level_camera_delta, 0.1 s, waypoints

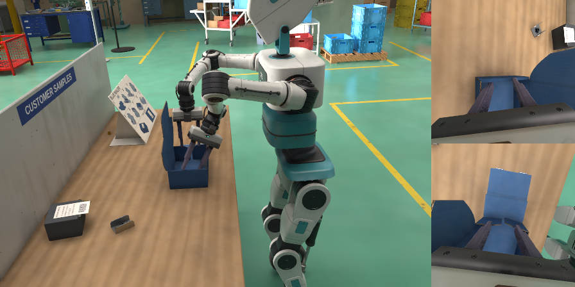R -159 728 1539, -1 100 0, 100 1 3, 66. L -143 738 1321, -45 87 -21, -86 -48 -15, 55. Base. Camera 820, -3 43 90, 100 6 0

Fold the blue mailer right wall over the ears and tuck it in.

R500511500500500499501 L505518497501500493497 B500500500
